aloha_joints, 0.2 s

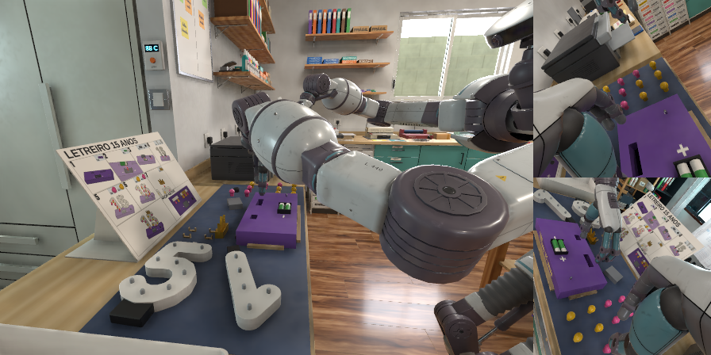R joints 114 69 -68 112 92 -68 2, 697 -297 216, 1 0 -100, 76 65 1, 10, tips 22 36 153, 24 80 155, 8 54 93. L joints 103 26 -61 85 89 -74 -27, 795 -41 122, 0 -2 -100, -18 98 -2, 86, tips 21 -5 153, 33 -111 155, 9 -112 154. Torso joints 387. Base. Camera 683 716 354, 12 -96 -27, -99 -13 0
[1.803, 0.457, -1.069, 1.488, 1.561, -1.298, -0.475, 0.72, 0.021, -0.005, 0.153, 0.033, -0.111, 0.155, 0.009, -0.112, 0.154, 1.986, 1.209, -1.180, 1.947, 1.604, -1.192, 0.036, 0.08, 0.022, 0.036, 0.153, 0.024, 0.080, 0.155, 0.008, 0.054, 0.093, 0.387, 0.000, 0.000, 0.000]

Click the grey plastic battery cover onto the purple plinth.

[1.848, 0.354, -1.103, 1.319, 1.500, -1.255, -0.428, 0.67, 0.021, -0.009, 0.153, 0.033, -0.107, 0.155, 0.009, -0.107, 0.154, 1.985, 1.209, -1.180, 1.947, 1.605, -1.190, 0.035, 0.09, 0.022, 0.036, 0.153, 0.024, 0.080, 0.155, 0.008, 0.054, 0.093, 0.387, 0.000, 0.000, 0.000]
